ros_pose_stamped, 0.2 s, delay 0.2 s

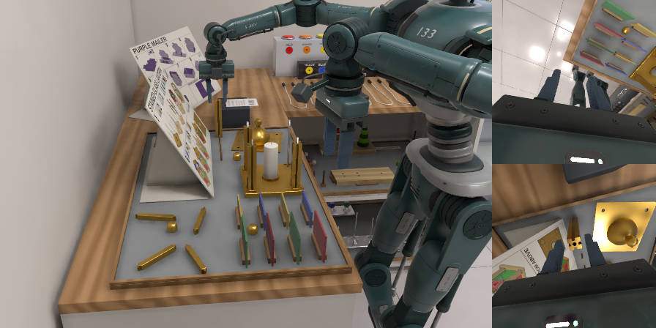R 573 -390 147, 0 0 -100, -100 0 0, 38. L 381 324 284, 0 0 -100, 18 -98 0, 47. Base. Camera 613 1070 665, -8 -88 -46, -100 9 -1
right_pose: {position: {x: 0.5733, y: -0.3903, z: 0.1471}, orientation: {x: 0.707, y: -0.707, z: 0.002, w: 0.000}}
right_gripper: {position: 0.0377}
left_pose: {position: {x: 0.3813, y: 0.3239, z: 0.2838}, orientation: {x: -0.996, y: -0.092, z: -0.001, w: 0.001}}
left_gripper: {position: 0.0468}
base: {forward: 0.0000, left: 0.0000, turn_left: 0.000}

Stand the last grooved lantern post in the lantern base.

right_pose: {position: {x: 0.5733, y: -0.3904, z: 0.1075}, orientation: {x: 0.707, y: -0.707, z: 0.002, w: 0.000}}
left_pose: {position: {x: 0.3814, y: 0.3238, z: 0.2838}, orientation: {x: -0.996, y: -0.092, z: 0.000, w: 0.001}}
base: {forward: -0.0001, left: 0.0001, turn_left: 0.000}
